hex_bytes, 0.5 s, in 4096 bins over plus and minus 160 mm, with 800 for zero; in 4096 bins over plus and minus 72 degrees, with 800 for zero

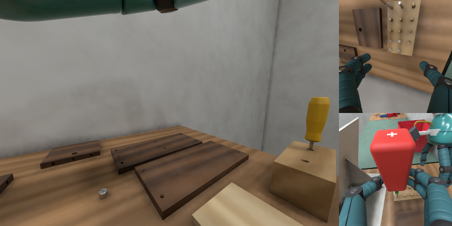R -437 -2 43, -74 51 -44, -52 0 86, 35, tips 0 -26 145, 12 26 146, -12 26 146. L -552 67 114, 27 94 19, -78 33 -54, 101, tips 0 59 145, 12 -58 147, -12 -58 147. Base. Camera 196, 0 14 99, 100 0 0

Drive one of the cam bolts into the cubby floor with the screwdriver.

8717FE7B5800800800D67800800800800800800800800800800800800800800800342800800800800800800800800800800800800
